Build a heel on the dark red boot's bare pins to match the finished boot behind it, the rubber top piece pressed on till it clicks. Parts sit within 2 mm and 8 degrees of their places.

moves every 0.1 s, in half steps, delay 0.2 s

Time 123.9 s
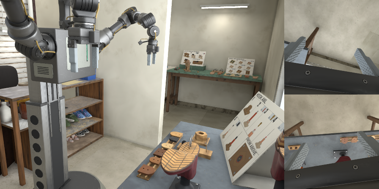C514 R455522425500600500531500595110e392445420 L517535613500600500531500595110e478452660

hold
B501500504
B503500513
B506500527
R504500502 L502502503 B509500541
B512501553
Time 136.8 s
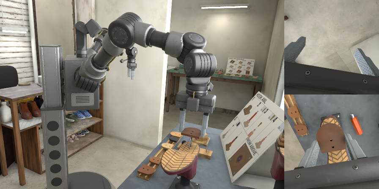C514 R544567406500600500589500455057e486488442 L479573681500600500470500595110e420489697

R500512500
R500512500
R500510500
R500512500
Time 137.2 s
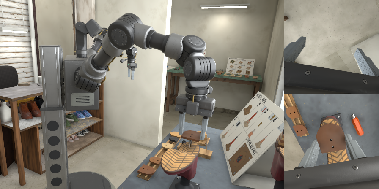C514 R544570406500600500589500455057e486489441 L479573681500600500470500595110e420489697

R498512500
R498512500
R500512500
R500512500
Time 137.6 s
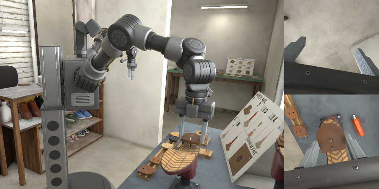C514 R544572406500600500589500455057e486490440 L479573681500600500470500595110e420489697

R500512500
R500510500
R500510500
R500512500
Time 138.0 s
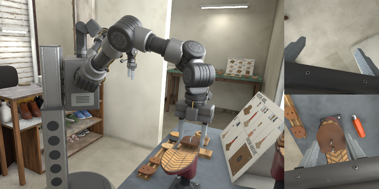C514 R544575406500600500589500455057e486491439 L479573681500600500470500595110e420489697

R500512500
R500512500
R498512500
R498510502500500500510
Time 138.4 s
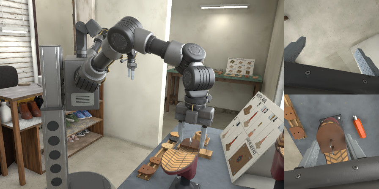C514 R544577406500600500589500455057e486492438 L479573681500600500470500595110e420489697

R500506502500500500509
hold
hold
hold
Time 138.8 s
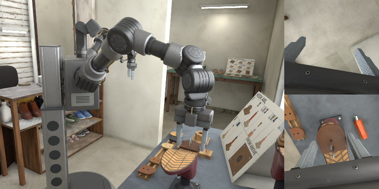C514 R544579406500600500589500455067e486493437 L479573681500600500470500595110e420489697

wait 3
R500466502
R500434510
R502420542500508500500
R505434576500520500497e485460527
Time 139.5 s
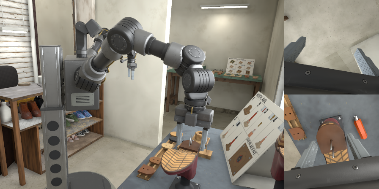C514 R544577406500600500589500455066e486492438 L479573681500600500470500595110e420489697

R507456604500534500500e483468519
R509478616500546500500e487478511
R509496620500554502500e494488508
R509504624502560500500
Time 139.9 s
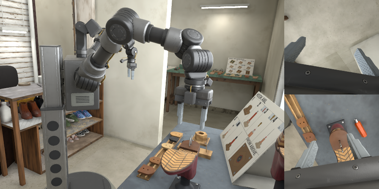C514 R545564419501600500583499444063e483484443 L478573681500600500470500595110e420489697

R509510624502562500500
R509516622502562500500
R509522620502560500500
R509530620502562500500
